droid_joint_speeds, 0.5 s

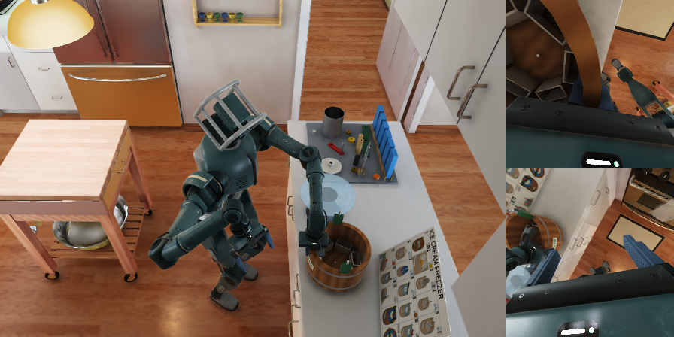R joints 130 77 -84 110 -80 107 -125, 392 -381 371, 42 0 -91, -32 -94 -15, 110. L joints 99 -14 -105 52 108 -81 2, 496 -123 110, 0 -1 -100, -88 -47 0, 16. Torso joints 453. Base. Camera 719 -960 1507, -35 59 -73, 86 51 0

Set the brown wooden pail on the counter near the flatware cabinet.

[0.00, 0.00, 0.00, 0.00, 0.00, -0.01, 0.00, 0.00, -0.06, -0.01, -0.02, -0.02, -0.05, 0.03, 0.01, 0.94, 0.002, 0.000, 0.000, 0.000]
